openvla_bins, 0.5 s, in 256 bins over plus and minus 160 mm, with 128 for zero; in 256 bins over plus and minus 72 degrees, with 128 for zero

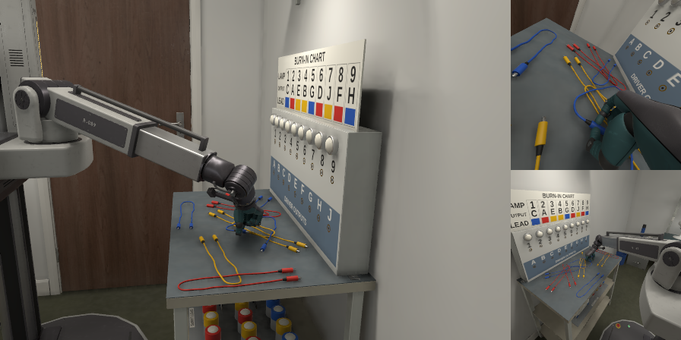R -42 197 1143, -11 96 25, 29 -21 93, 0, tips 18 38 104, 20 57 102, 7 32 70, -8 29 65, -17 31 57. Base. Camera 469, 2 -97 -23

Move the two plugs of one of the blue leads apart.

125 137 137 128 113 124 0 128 128 128 128 128 128 128 128 128 128 128 128 128 128 128 128 128 128
